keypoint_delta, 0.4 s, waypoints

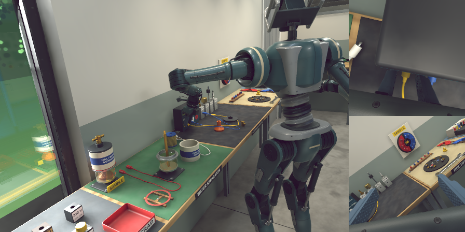R 766 379 1566, -58 7 81, 78 34 52, 110. L 29 517 1442, -27 94 19, 57 0 82, 33. Base. Camera 567, -3 31 95, 100 10 0

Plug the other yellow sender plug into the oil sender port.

R500500500 L531460510498500500498500500 B500500500
